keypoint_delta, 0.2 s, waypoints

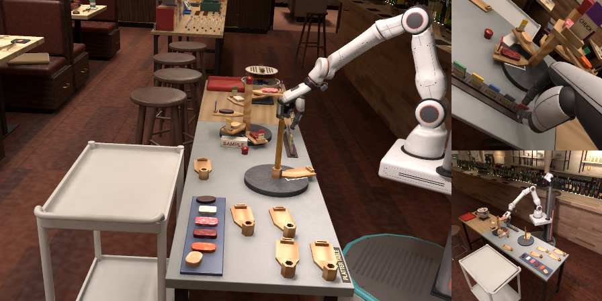R 314 735 2066, 0 100 0, -100 0 2, 3, tips 22 48 176, 22 84 178, 9 62 106, -14 57 94, -30 55 85. Base. Camera 789, 2 39 92, 100 -5 0

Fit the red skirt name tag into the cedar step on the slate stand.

R500500494496499500505499500t500503500i500495500m500500499r500500500l501500500 B500500500
